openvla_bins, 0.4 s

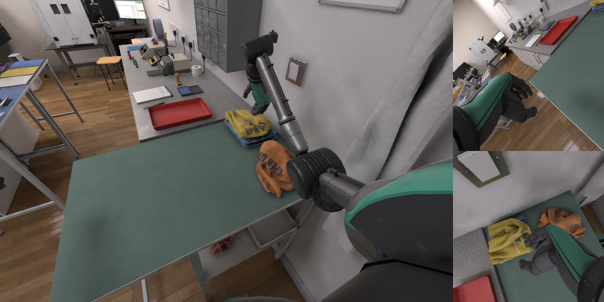R 91 -186 668, -38 10 92, 78 57 26, 36, tips 15 21 125, 21 72 125, 4 72 125, -12 73 122, -28 75 109. L -508 92 389, -2 60 80, 10 80 -59, 27, tips 15 -26 125, 21 -67 125, 4 -68 125, -13 -68 121, -28 -70 109. Base. Head -25 42. Camera 1440, 1 -73 -68

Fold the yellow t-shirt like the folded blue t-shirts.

117 115 132 131 112 77 95 128 128 128 128 128 128 128 128 128 128 128 128 128 128 128 128 128 128 128 128 128 72 128 128 128 128 128 128 128 128 128 128 128 128 128 128 128 128 128 128 128 128
